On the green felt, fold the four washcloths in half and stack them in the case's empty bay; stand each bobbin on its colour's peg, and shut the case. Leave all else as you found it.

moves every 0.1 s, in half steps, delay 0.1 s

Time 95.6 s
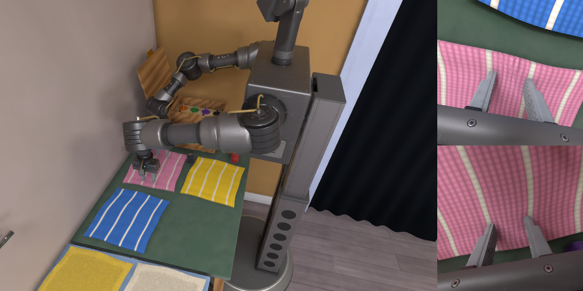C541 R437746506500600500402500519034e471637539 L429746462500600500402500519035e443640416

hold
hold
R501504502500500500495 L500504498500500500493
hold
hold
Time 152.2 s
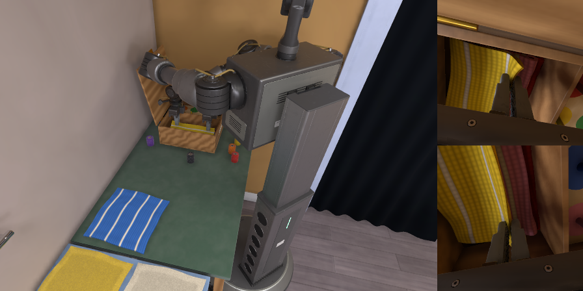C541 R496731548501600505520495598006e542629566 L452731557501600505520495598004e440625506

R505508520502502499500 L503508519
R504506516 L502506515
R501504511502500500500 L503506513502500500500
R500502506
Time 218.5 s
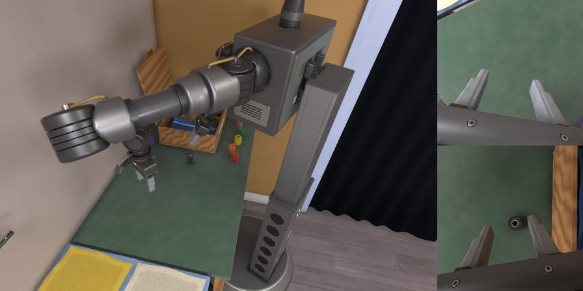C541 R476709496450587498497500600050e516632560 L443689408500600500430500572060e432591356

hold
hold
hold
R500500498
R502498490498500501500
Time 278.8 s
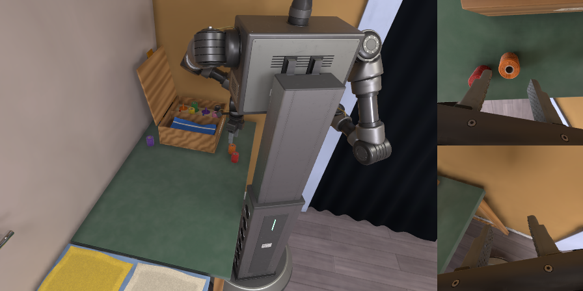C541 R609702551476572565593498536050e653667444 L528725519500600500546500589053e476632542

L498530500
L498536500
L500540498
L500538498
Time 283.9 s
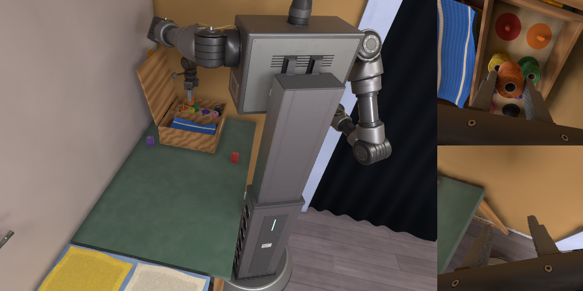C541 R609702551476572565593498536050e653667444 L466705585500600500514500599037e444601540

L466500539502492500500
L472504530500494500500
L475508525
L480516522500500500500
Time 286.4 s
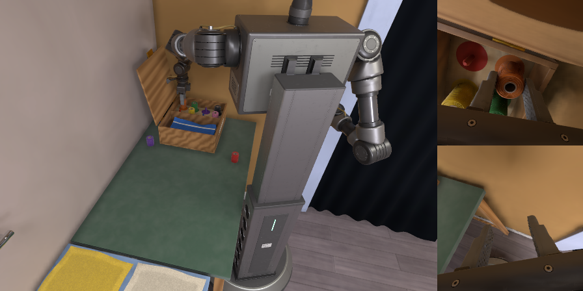C541 R609702551476572565593498536050e653667444 L456722596500600500509500600037e461617544

L500508500
L498506500
L500502500
hold
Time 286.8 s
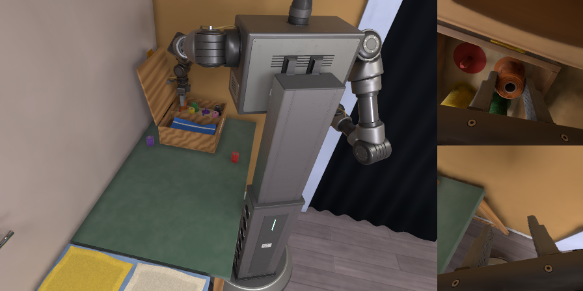C541 R609702551476572565593498536050e653667444 L456723596500600500509500600037e463618544

hold
L500500500500500500510
L500500500500500500505
hold
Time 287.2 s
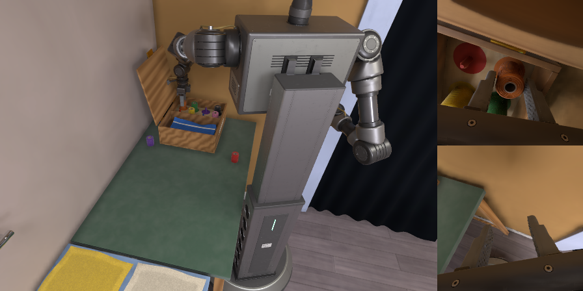C541 R609702551476572565593498536050e653667444 L456723596500600500509500600047e463618544

hold
hold
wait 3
L500490500
L500478500
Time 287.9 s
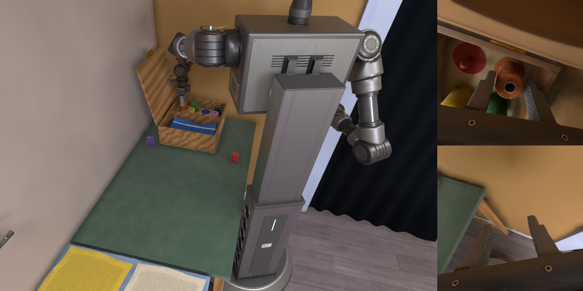C541 R609702551476572565593498536050e653667444 L456723596500600500509500600042e462618544

L500464500
L500460498
L500462500
L500468498
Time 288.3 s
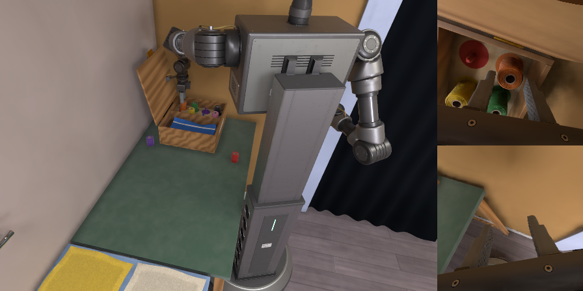C541 R609702551476572565593498536050e653667444 L456716596500600501509499600042e457611544

L509476488
L518482476500500500503
L536486455498502500500
L548488438498502500504
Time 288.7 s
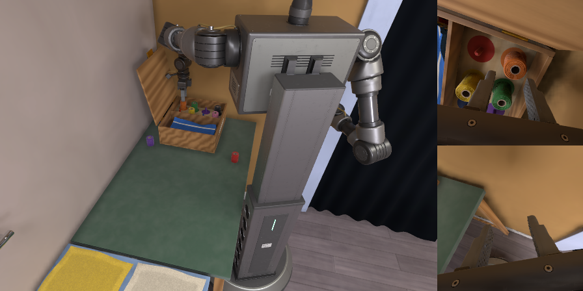C541 R609702551476572565593498536050e653667444 L459712592500600500510500600042e450606542

L557490428500502500500
L560494424500502500505
L562496423
L562500423498504500500
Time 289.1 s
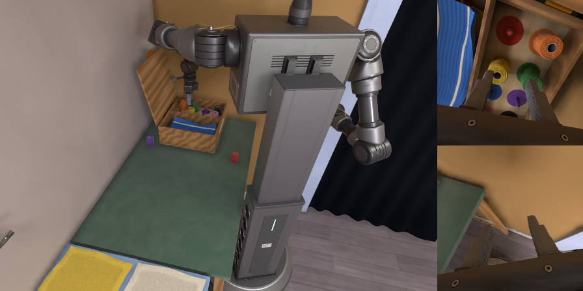C541 R609702551476572565593498536050e653667444 L470710578499600500511500599047e442604538

L565502419
L569502414500506498500
L572500411
L572500409500504500503
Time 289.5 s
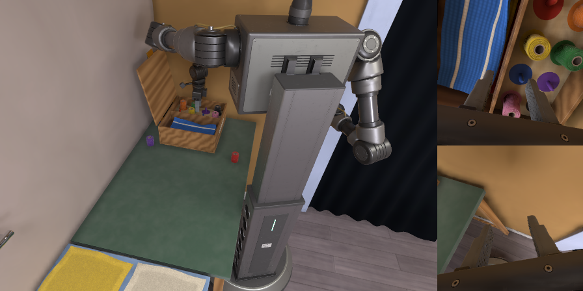C541 R609702551476572565593498536050e653667444 L483711562500600501514499599047e440606536

L575502407498504500500
L577502406498506500504
L575502407
L574502409500504500500
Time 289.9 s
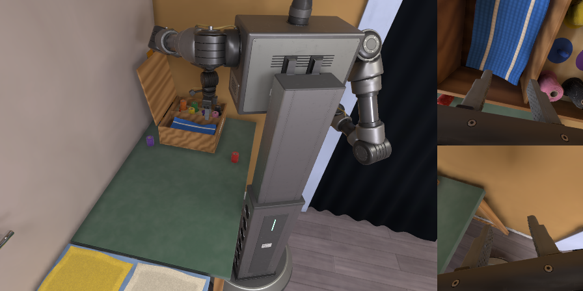C541 R609702551476572565593498536050e653667444 L498711544500600501517499599051e445611538

L569504412498504500500
L566504417498506500500
L565508419
L565512421
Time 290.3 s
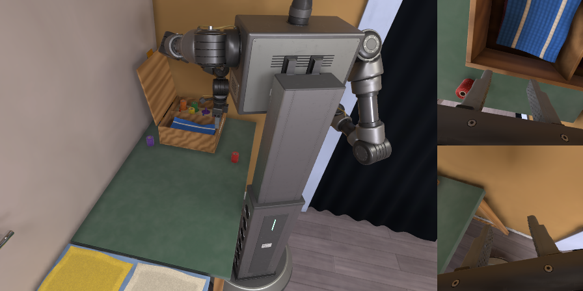C541 R609702551476572565593498536050e653667444 L511712528500600500520500598051e456618542

L562518423500502500500e588542518
L560522426e590546512
L553524435
L545526443500502500500
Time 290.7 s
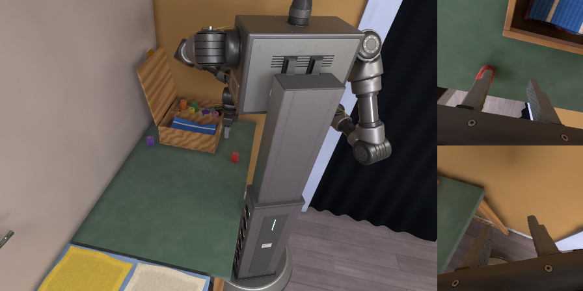C541 R609702551476572565593498536050e653667444 L522716514500600500520500598051e473627544

L536526455
L528526464
L524528471
L521528474
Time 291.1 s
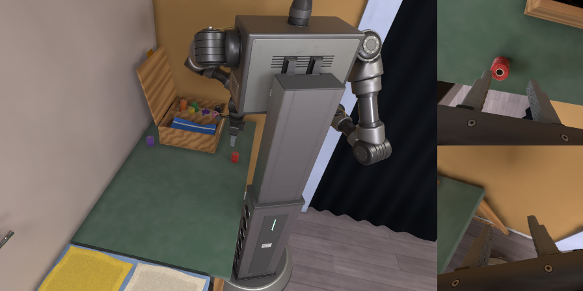C541 R609702551476572565593498536050e653667444 L528721506500600500521500598051e482634542

L517524480
L512518484
L506510491
hold
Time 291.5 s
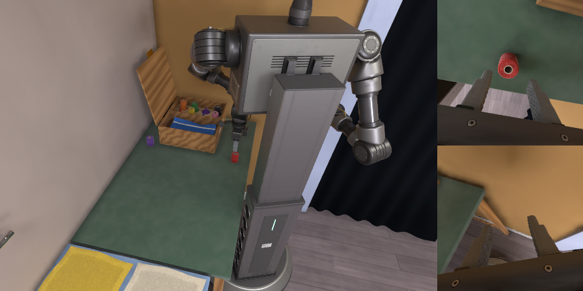C541 R609702551476572565593498536050e653667444 L531725503500600500521500598051e485638540

L500500500
L500500500
hold
L500506500
L500518500
L498530500
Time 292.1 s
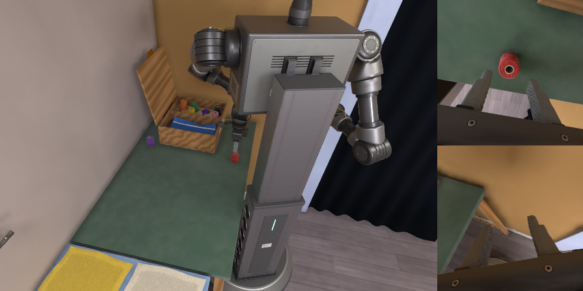C541 R609702551476572565593498536050e653667444 L531725503500600500521500598051e484639539

L498538500
L499538498
L500538498
L500534498
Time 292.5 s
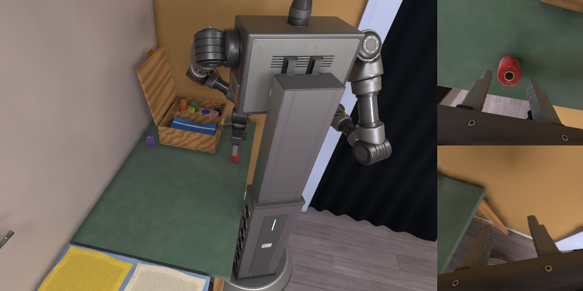C541 R609702551476572565593498536050e653667444 L531732503500600500521500598051e482643536

L500528500
L500522500
L500518500
L500514500
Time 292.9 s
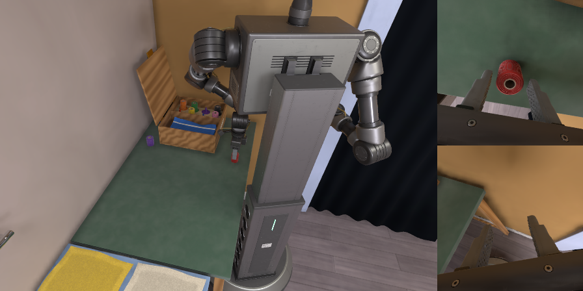C541 R609702551476572565593498536050e653667444 L531738503500600500521500598051e481646534

hold
hold
hold
L500500500500500500478
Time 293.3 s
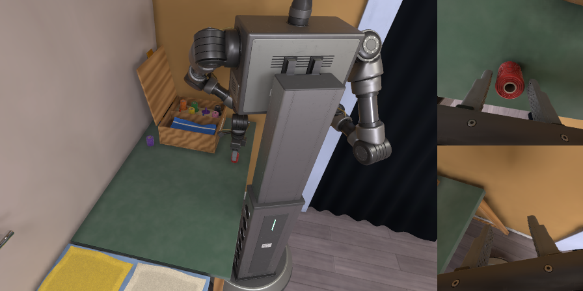C541 R609702551476572565593498536050e653667444 L531739503500600500521500598051e481646533

hold
hold
hold
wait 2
L497484503500500500490
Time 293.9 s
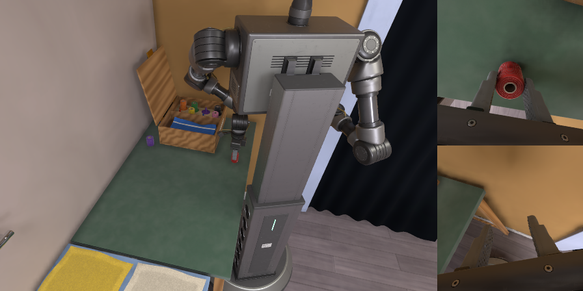C541 R609702551476572565593498536050e653667444 L531739503500600500521500598037e481646533

L494470509
L491454512
L488448514
L488442516
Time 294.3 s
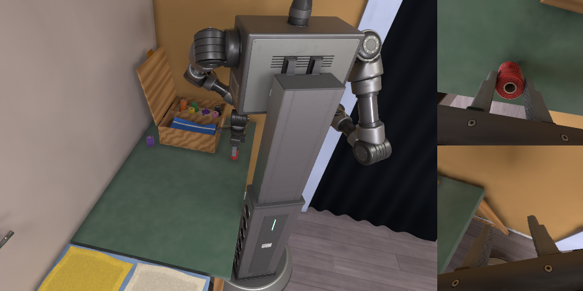C541 R609702551476572565593498536050e653667444 L530732505500600500521499598037e480642537

L485442517
L485444519
L485448521
L482450522e498440533
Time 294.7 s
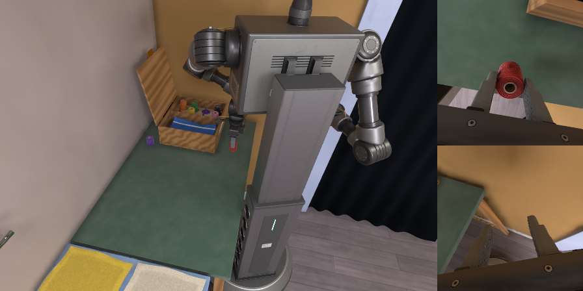C541 R609702551476572565593498536050e653667444 L527721508500600500521499598037e478633542

L480454524e498432534
L477454525e490432531
L475454527
L470456532
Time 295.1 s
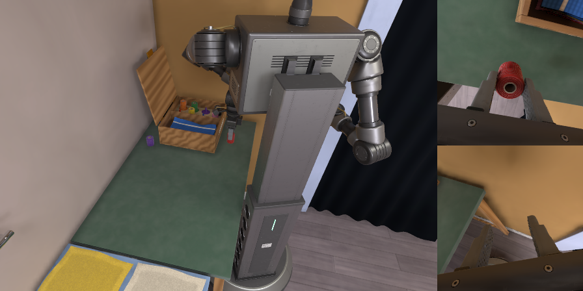C541 R609702551476572565593498536050e653667444 L523712513500600500521500598037e476621547

L465462535
L465474535
L462482538
L459490541
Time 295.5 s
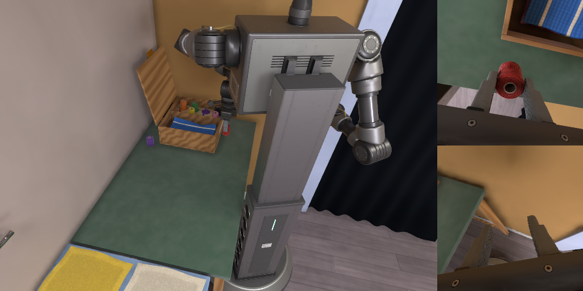C541 R609702551476572565593498536050e653667444 L516706520500600500521500598037e467614548

L453496548500498500500
L445500554500496500500e421484470
L438500559500496500500
L430500565
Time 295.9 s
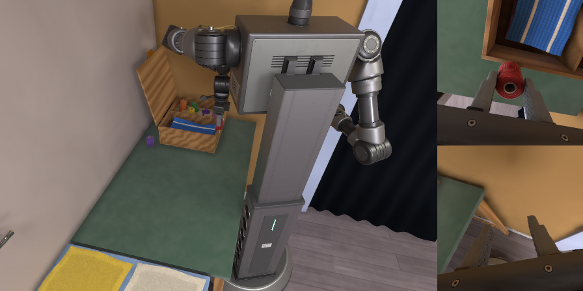C541 R609702551476572565593498536050e653667444 L506705530500600500520500598037e452610542

L427500570500498500500
L424500576500496500500
L421500577
L419498577502496500500
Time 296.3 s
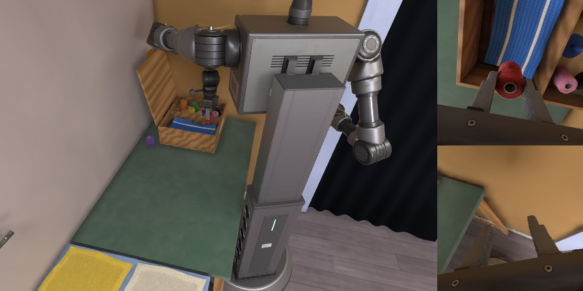C541 R609702551476572565593498536050e653667444 L491706544500600500518500598037e439605536

L417498576
L418500574
L422500573500498500500
L427500570500496500500
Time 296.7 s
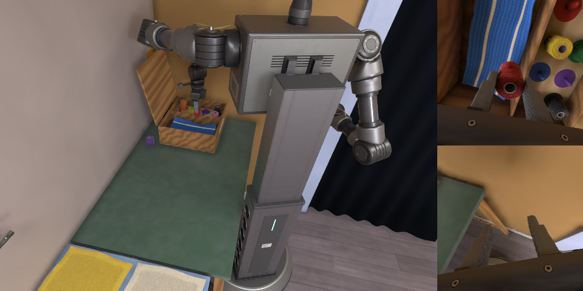C541 R609702551476572565593498536050e653667444 L476706558500600500516500599037e433601531

L429498569
L435500562502496500500
L441500555
L452500546
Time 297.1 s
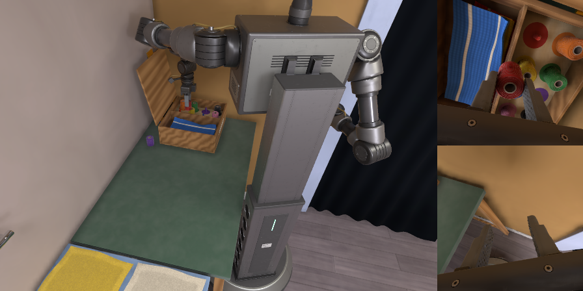C541 R609702551476572565593498536050e653667444 L463706570500600500514500599037e432600531

L460500537500498500500
L470502530e512494511
L475508525e515492514
L478514523
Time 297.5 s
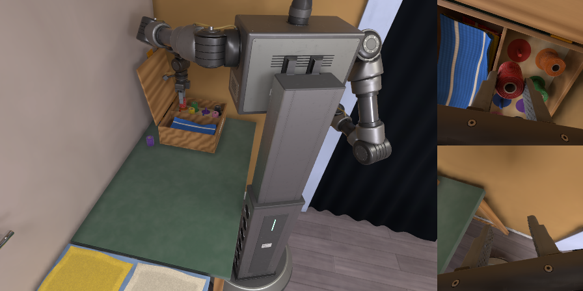C541 R609702551476572565593498536050e652667444 L456706577501600500513500599037e434599533

L481520518
L484520515
L487516511
hold
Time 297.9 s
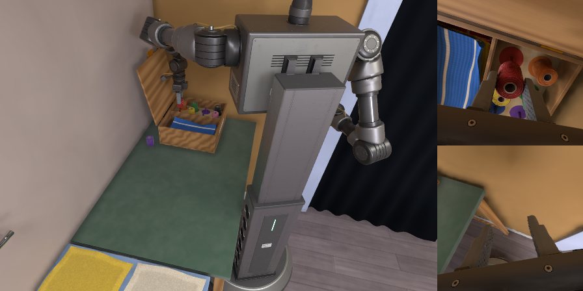C541 R609702551476572565593498536050e652667444 L453710580500600500513500599037e437601534

L498504501
hold
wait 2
L500508500
L500516498
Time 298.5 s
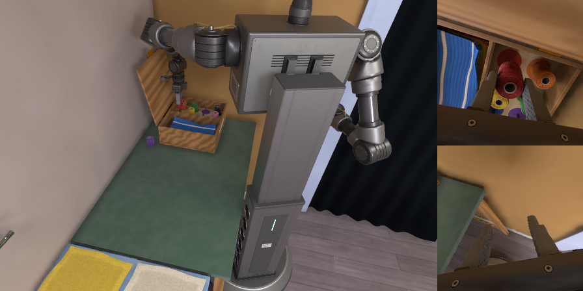C541 R609702551476572565593498536050e652667444 L452710580500600500513500599037e437602535

L500524498
L500524500
L500524500
L500524498
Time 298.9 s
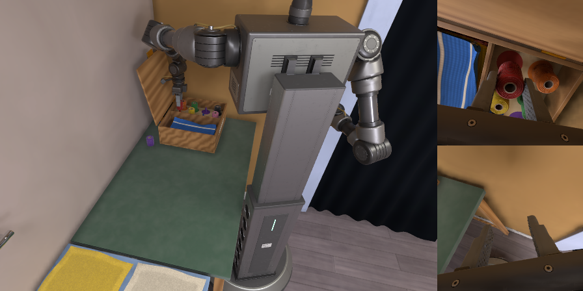C541 R609702551476572565593498536050e652667444 L452715580500600500513500599037e439605535

L500524500
L500522500
L500520500
L500518500
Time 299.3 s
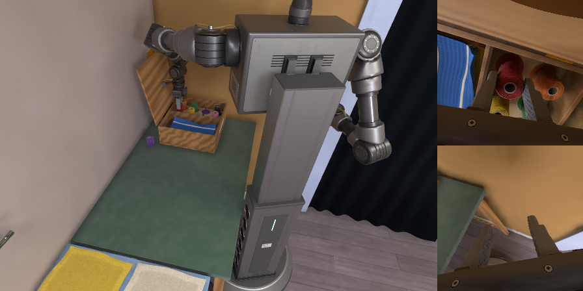C541 R609702551476572565593498536050e652667444 L452719580500600500513500599037e440608535

L500516500
L500514498
L500510498
L500508500
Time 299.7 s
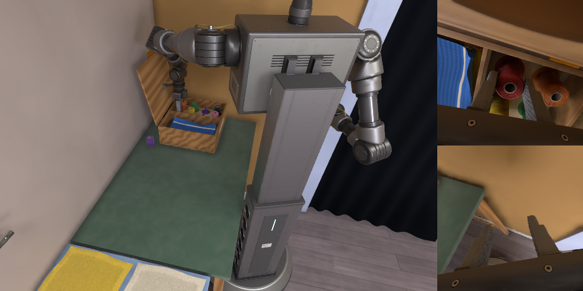C541 R609702551476572565593498536050e652667444 L452722580500600500513500599037e442611535

hold
L500502500
hold
hold
L500500500500500500510
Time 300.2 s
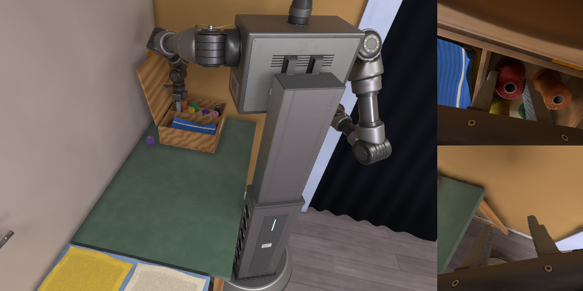C541 R609702551476572565593498536050e652667444 L452723580500600500513500599037e442611536

L500500500500500500506
hold
hold
hold
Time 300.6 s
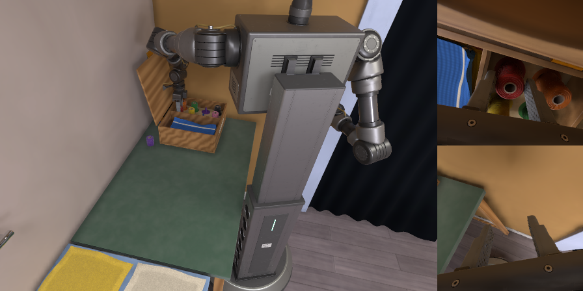C541 R609702551476572565593498536050e652667444 L452723580500600500513500599043e442611536

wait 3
L500490500
L500480500
L500468500
L500464498
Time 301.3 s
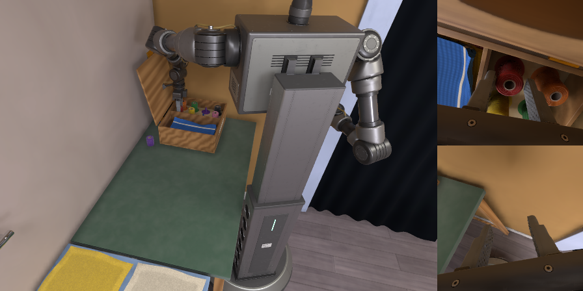C541 R609702551476572565593498536050e652667444 L453720580500600500513500599043e440609535

L498458500
L500454500500500502503
L498446500499500504500
L497442497500500508505
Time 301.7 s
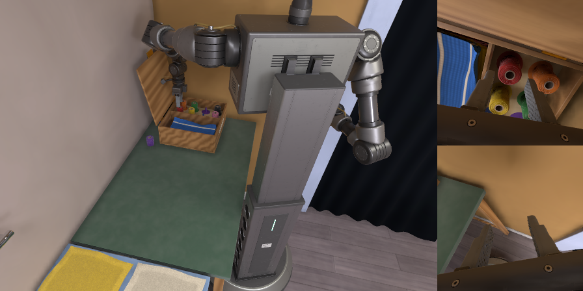C541 R609702551476572565593498536050e652667444 L452711580499600500513500599046e437602535

L495434495502502509500
L496428491501502511503
L492420490501502511500
L493416488500502510504
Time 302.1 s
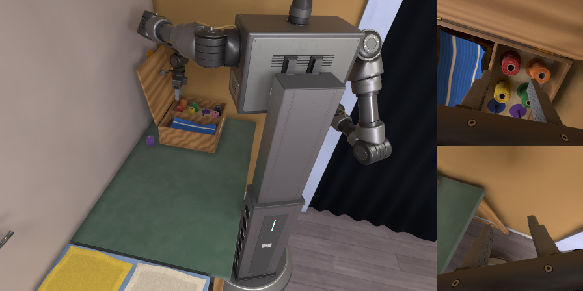C541 R609702551476572565593498536050e652667444 L451698578492600502514499599053e434592533

L491416487500502510500
L491414485500502510504
L491416485501502511500
L489416487501502511504
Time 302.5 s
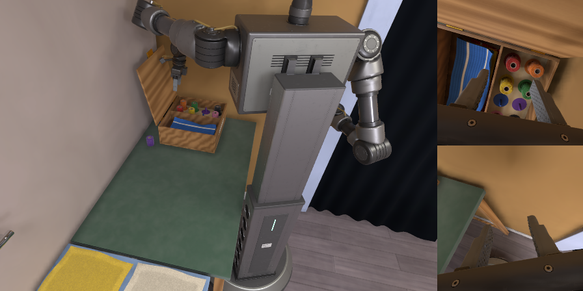C541 R609702551476572565593498536050e652667444 L449681576486599503515500599061e430581531

L488418489501502511500
L486416490500502508504
L482414489500504508500e496434483
L478410488502504509504e499424479
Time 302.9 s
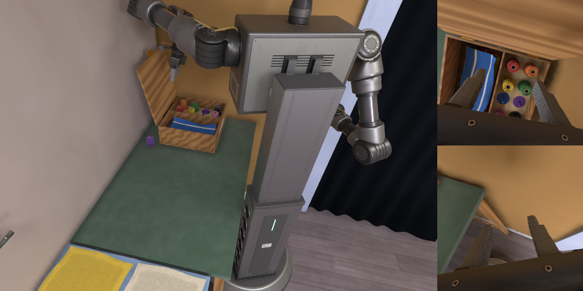C541 R609702551476572565593498536050e653667444 L447665574480598504517500599069e429571528

L474410489501504511500e505416479
L471410491501502511504e508416477
L469418492500502510500e508428477
L467424494502502509504e502442474
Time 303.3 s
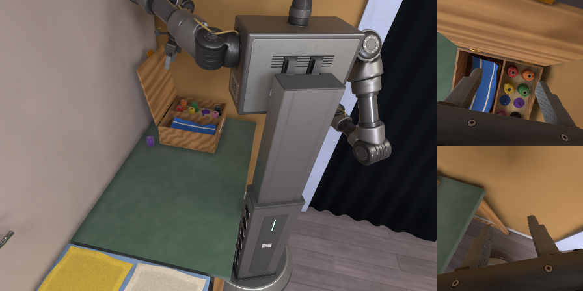C541 R609702551476572565593498536050e653667444 L442648572474596506519499598077e430555523

L466440496500504508500e504452476
L467448498502504509500e509454482
L467462500e506466485
L467470502501500504500e498480485
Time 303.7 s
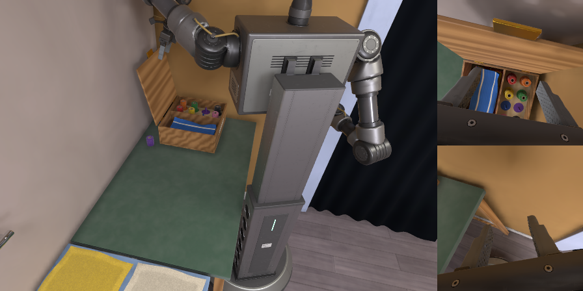C541 R609702551476572565593498536050e653667444 L435638571469595507522499598081e430546519

L460476503
L458480504
L457482506500500502500
L459484506
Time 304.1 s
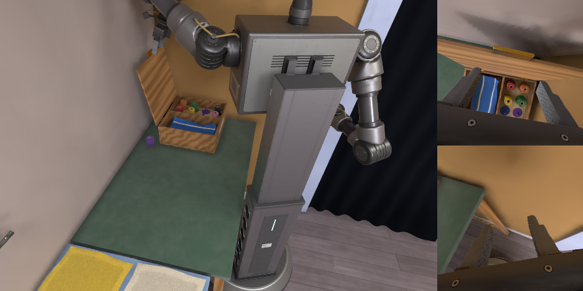C541 R609702551476572565593498536050e653667444 L427634572468594507521500598081e428545516

L466486506
L472488503501500502500
hold
L494498500
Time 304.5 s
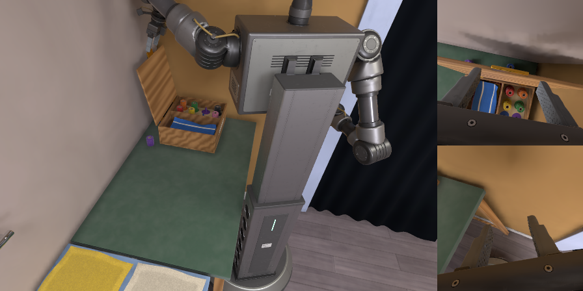C541 R609702551476572565593498536050e653667444 L422631573467594508521500598081e427545514

hold
hold
hold
L496510501500500500497
L491522502
